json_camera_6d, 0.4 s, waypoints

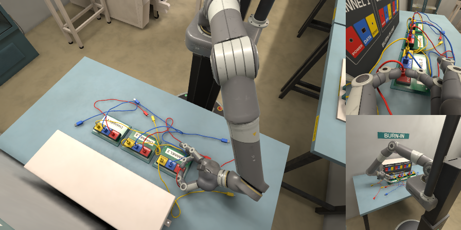R 28 222 762, -81 0 59, 33 -83 45, 7, tips 0 -17 156, 30 94 176, 0 13 160, -30 94 177. Base. Camera 839, 1 -49 -87
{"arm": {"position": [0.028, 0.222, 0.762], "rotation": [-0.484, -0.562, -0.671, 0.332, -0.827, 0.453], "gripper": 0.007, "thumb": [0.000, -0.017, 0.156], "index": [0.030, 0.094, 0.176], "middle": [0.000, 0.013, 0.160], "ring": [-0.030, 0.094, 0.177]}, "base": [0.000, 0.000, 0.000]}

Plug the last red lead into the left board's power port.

{"arm": {"position": [0.025, 0.226, 0.772], "rotation": [-0.483, -0.562, -0.672, 0.336, -0.827, 0.451], "gripper": 0.000, "thumb": [0.000, -0.006, 0.151], "index": [0.030, 0.095, 0.176], "middle": [0.000, -0.006, 0.149], "ring": [-0.030, 0.094, 0.177]}, "base": [0.000, 0.000, 0.000]}
